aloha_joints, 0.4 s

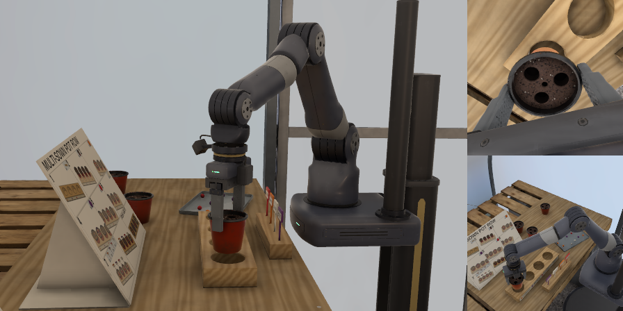R joints -53 48 59 0 73 85, 400 454 121, 0 0 -100, -52 -85 0, 80. Torso joints 514. Base. Camera 501 1541 447, -10 -98 -18, -100 10 2
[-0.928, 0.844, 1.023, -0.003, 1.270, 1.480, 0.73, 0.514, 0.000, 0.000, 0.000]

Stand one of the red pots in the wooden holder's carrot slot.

[-0.926, 0.846, 1.027, -0.001, 1.261, 1.477, 0.68, 0.514, 0.000, 0.000, 0.000]
